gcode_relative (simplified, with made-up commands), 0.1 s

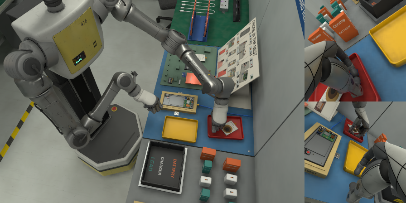R 441 42 874, 11 2 -99, 98 15 11, 9, tips 17 33 122, 18 69 123, 7 47 80, -11 43 71. L 738 138 809, 0 0 -100, -42 91 0, 0, tips 18 -42 123, 19 -60 123, 7 -48 69, -11 -47 61. Base. Camera 821 -462 1860, -34 45 -82, 84 53 -6

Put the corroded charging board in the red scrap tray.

T1 G91 G1 X0.0 Y0.0 Z0.0 A0.0 B0.0 C0.0 S9.1
T2 G91 G1 X-0.1 Y-0.1 Z0.3
T2 M100 (index) 0.0 -1.5 -0.2
